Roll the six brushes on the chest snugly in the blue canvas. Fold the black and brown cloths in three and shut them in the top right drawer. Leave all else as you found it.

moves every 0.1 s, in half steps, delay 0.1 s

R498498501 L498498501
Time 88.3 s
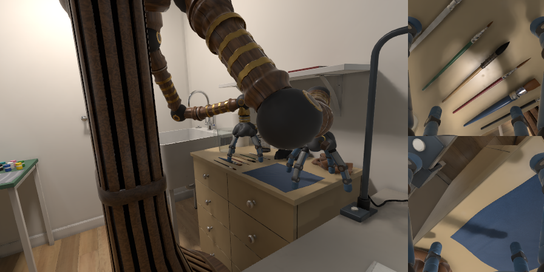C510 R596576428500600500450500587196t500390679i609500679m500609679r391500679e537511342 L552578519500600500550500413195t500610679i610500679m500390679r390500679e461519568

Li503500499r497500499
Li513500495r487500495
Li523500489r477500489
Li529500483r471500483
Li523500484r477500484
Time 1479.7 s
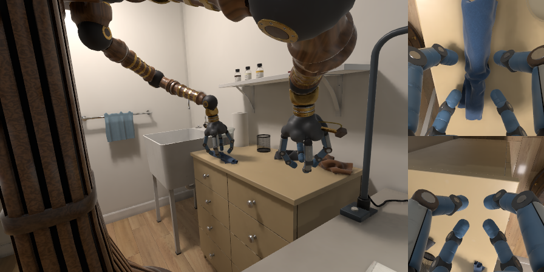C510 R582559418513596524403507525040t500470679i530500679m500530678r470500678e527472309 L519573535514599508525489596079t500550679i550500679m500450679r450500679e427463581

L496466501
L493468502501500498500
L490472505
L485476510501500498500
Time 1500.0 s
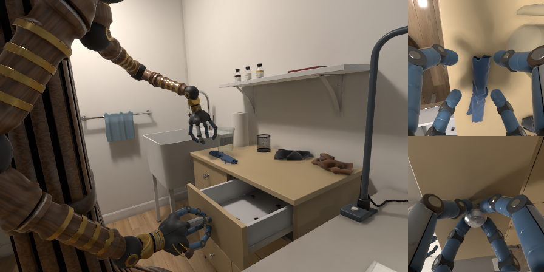C510 R494612422577514563448570548026t500479678i522500678m500524678r475500679e399516335 L498559555521597512524483595079t500550679i550500679m500450679r450500679e399450591

R491500487t499514492i477502486m500476486r526500485
R487500486t499513493i478502487m500477487r525500486
R486498485t499513493i479502488m500478488r524500487e496494491
R482500482t499512493
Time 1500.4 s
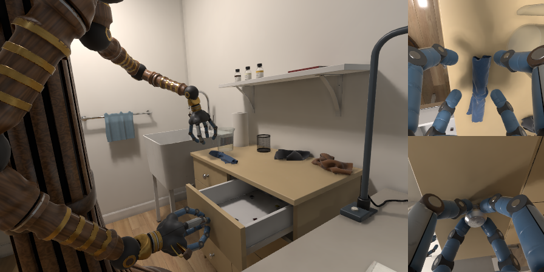C510 R492611421577514562448570548026t500479678i522500678m500524678r475500679e398515334 L498559555521597512524483595079t500550679i550500679m500450679r450500679e399450591

R480500482t499512494i480502489m500479489r523500488
R478500481t499512494
R478500481
R479500479
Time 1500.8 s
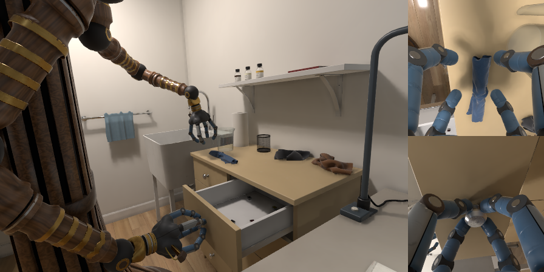C510 R488611418577514562448570548026t500479678i522500678m500524678r475500679e397514333 L498559555521597512524483595079t500550679i550500679m500450679r450500679e399450591

R479500479
R478500481
R478500481
R479500479
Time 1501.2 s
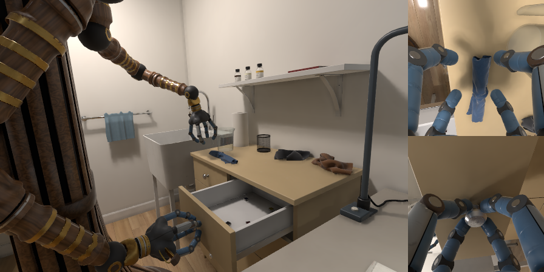C510 R483611416577514562448570548026t500479678i522500678m500524678r475500679e395512332 L498559555521597512524483595079t500550679i550500679m500450679r450500679e399450591

R479500479t499511494i481502489m500480489r523500488
R480500482t499511494
R484500483t499511494
R488500484t499511494
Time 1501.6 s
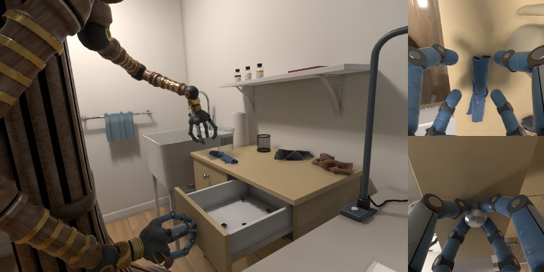C510 R480611414577514562448570548026t500479678i522501678m500525678r475501679e393511331 L498559555521597512524483595079t500550679i550500679m500450679r450500679e399450591

R491500487
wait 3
Rt500506497i490501495m500489495r512500494
Rt500499500i499500500m500499500r501500500
Ri501500500m500501500r499500500
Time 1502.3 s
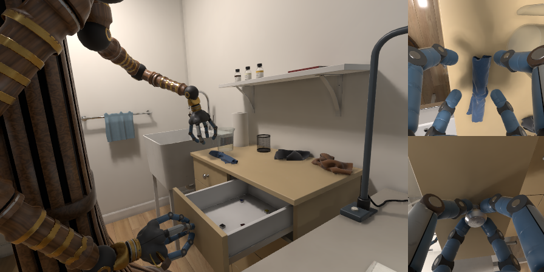C510 R479611413577514562448570548027t500478678i522501678m499525679r474501679e393510331 L498559555521597512524483595079t500550679i550500679m500450679r450500679e399450591

R498500491t500499500i502500500m500501500r499500500
Rt500498499i502500499m501501499r499500499
Rt500497500i503500500m501501499r499499499
Rt500491500i509500500m501508499r494499498
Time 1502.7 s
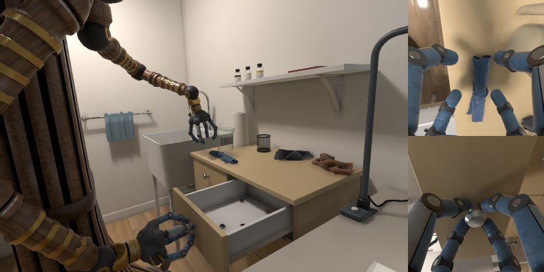C510 R479612413577514562448570549033t500476678i524501678m499528679r470501680e392510331 L498559555521597512524483595079t500550679i550500679m500450679r450500679e399450591

Rt500486500i514500500m501515499r487499498
Ri513499501m500513500r488499499
Rt500493501m500506501r494499501
Rt500497501m500500501r499500501
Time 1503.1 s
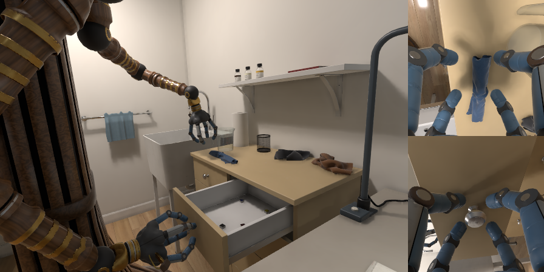C510 R479612412577514562448570549059t500462678i537500679m500541678r459500678e392510331 L498559555521597512524483595079t500550679i550500679m500450679r450500679e399450591

hold
Rt500497501i501500500r501500500
hold
hold
Rt500497501
hold
Rt500496501
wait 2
R490498491
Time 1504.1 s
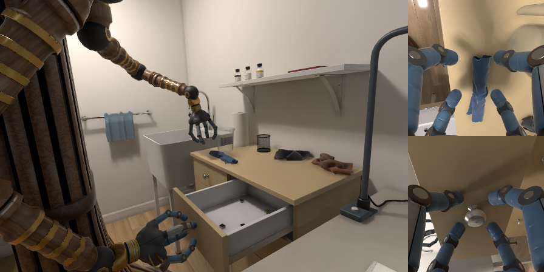C510 R478612412577514562448570549060t500461679i540500679m500540679r460500679e392510331 L498559555521597512524483595079t500550679i550500679m500450679r450500679e399450591

R482496484
R477496481t500500499
R480490482t500502499
R486480483e491482481
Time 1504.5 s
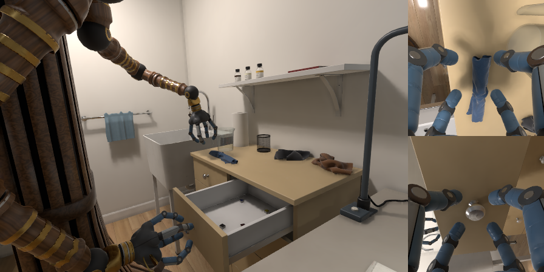C510 R474610409577514562448570549062t500459679i540500679m500540679r460500679e390507330 L498559555521597512524483595079t500550679i550500679m500450679r450500679e399450591

R491468487e488476476
R496448491
R498434491
R500426492
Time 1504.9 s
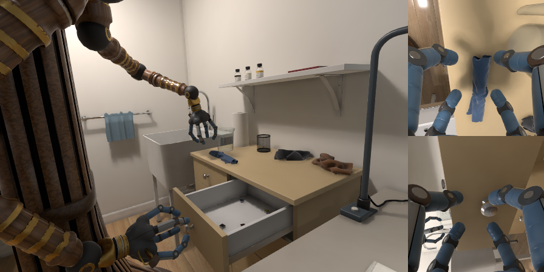C510 R473598407577515562448570548061t500460679i540500679m500540679r460500679e385500324 L498559555521597512524483595079t500550679i550500679m500450679r450500679e399450591

R504420495502502501500
R513414500500504500500e465446477
R522408504500504500500e468448482
R530410511499504502500e469454491
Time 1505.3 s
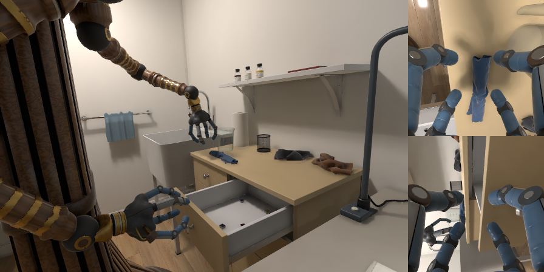C510 R476581407578516560448570549061t500460679i540500679m500540679r460500679e377488319 L498559555521597512524483595079t500550679i550500679m500450679r450500679e399450591

R537420515499506502500e472466502
R542440521496506505500
R547458524493506508500
R556468531492506512500
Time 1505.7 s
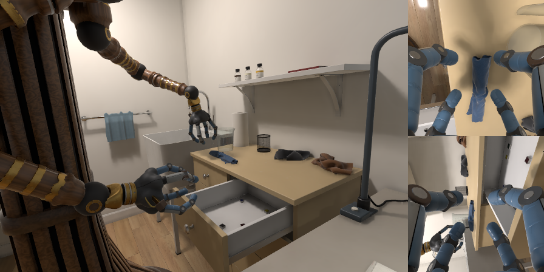C510 R486568412580522556447569549061t500460679i540500679m500540679r460500679e372482322 L498559555521597512524483595079t500550679i550500679m500450679r450500679e399450591

R557474533492506514500
R536486519495502511500
R512494503
R499498496500500500500
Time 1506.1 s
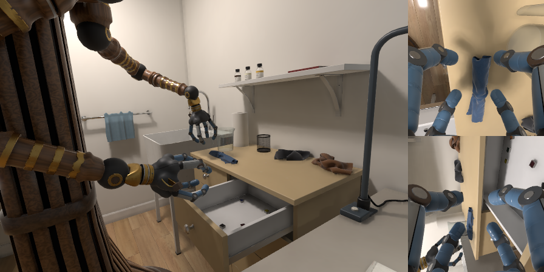C510 R494564417579530553443567547061t500460679i540500679m500540679r460500679e370485327 L498559555521597512524483595079t500550679i550500679m500450679r450500679e399450591

hold
hold
R500500500
hold
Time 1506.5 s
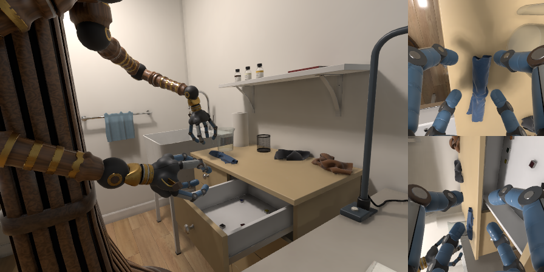C510 R494564417579530553443567547061t500460679i540500679m500540679r460500679e369485327 L498559555521597512524483595079t500550679i550500679m500450679r450500679e399450591

Re493500510
hold
Re489498516
R501500498i498500500m500498500r501500500
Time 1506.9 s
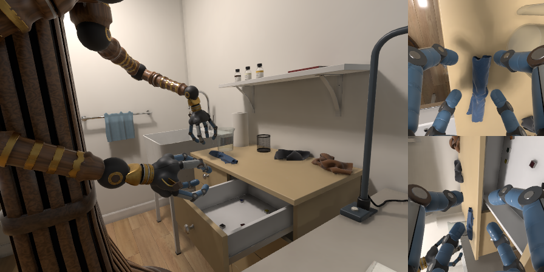C510 R494564417579530553443567547061t500460679i540500679m500540679r460500679e368485330 L498559555521597512524483595079t500550679i550500679m500450679r450500679e399450591

R523494513496502505500t500504500i495500500m500494500r505500500
R559486534492504512500i495500500
R580482546489506517500t500504500i496500500r505500500
R585484550488506519500t500501500i497500499m500497499r502500499e540576549
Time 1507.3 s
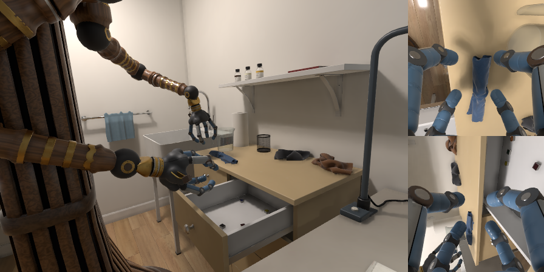C510 R507562425578541548438564545051t500464679i535500679m500534679r465500679e370493337 L498559555521597512524483595079t500550679i550500679m500450679r450500679e399450591

R583488550488506519500t500505498i492500497m500492497r508500497e554584551
R582490547488506519500t500502500i499500500m500499500r501500500e564586560
R578492548488504519500t500504499i494500498m500494498r506500498e585590546
R576494547487502521500t500498501i503500501m500504501r497500501e604592535
